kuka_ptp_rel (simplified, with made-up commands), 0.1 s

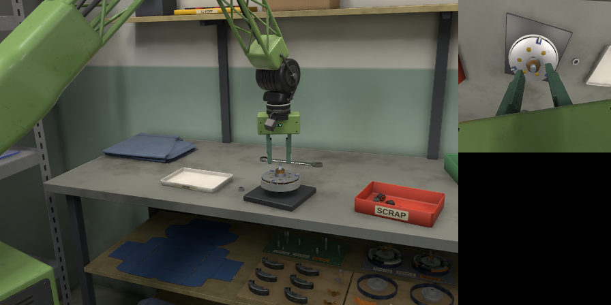R joints 7 47 98 0 35 -37, 892 -102 103, 0 0 -100, -50 86 0, 39. Torso joints 725. Base. Camera -145 -722 511, 76 58 -30, 60 -80 -4

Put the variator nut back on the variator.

PTP_REL {A1 -0.93, A2 -0.15, A3 0.56, A4 0.11, A5 -0.48, A6 -0.50}
GRIP(24.8)
